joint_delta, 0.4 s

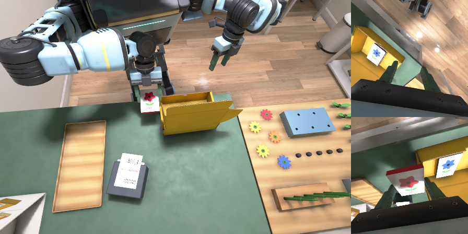R joints 142 21 -100 128 -101 90 -60, 428 -66 115, 44 -11 -89, 22 98 -1, 74. L joints 114 61 -57 131 -77 102 -95, 397 241 171, 9 -16 -98, -24 95 -18, 60. Torso joints 329. Base. Camera 785 -102 707, -38 17 -91, 33 94 4

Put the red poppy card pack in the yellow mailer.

R467332506286494487444498 B500500500
